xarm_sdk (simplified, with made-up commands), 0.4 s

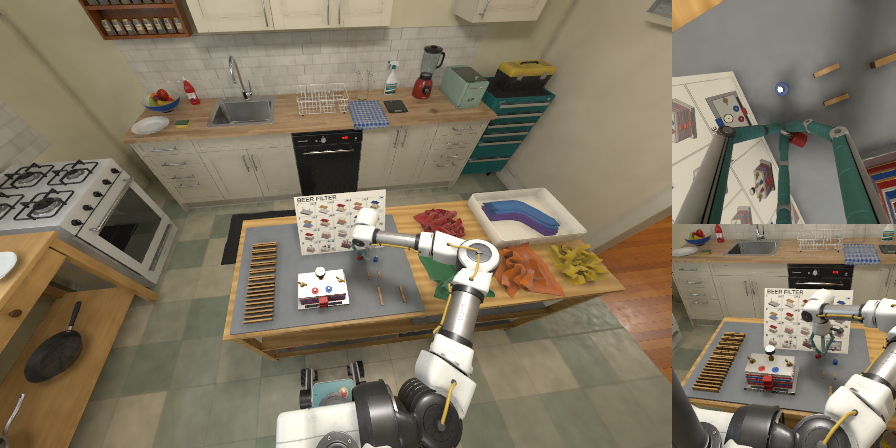R 609 -207 52, 6 -7 -100, -60 79 -9, 8, tips 0 -9 199, 9 5 199, -10 6 199. Base. Camera 89 -17 1001, 60 -7 -80, -11 -99 0
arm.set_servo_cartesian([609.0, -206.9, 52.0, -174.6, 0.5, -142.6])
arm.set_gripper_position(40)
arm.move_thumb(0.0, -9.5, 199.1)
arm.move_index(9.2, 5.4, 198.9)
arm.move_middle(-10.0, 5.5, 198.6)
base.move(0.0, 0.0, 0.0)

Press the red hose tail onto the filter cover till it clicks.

arm.set_servo_cartesian([606.1, -199.9, 95.4, -142.3, 0.6, -118.8])
arm.set_gripper_position(0)
arm.move_thumb(0.0, -7.1, 197.8)
arm.move_index(5.6, 3.0, 197.5)
arm.move_middle(-6.1, 3.6, 197.2)
base.move(0.0, -0.1, 0.0)
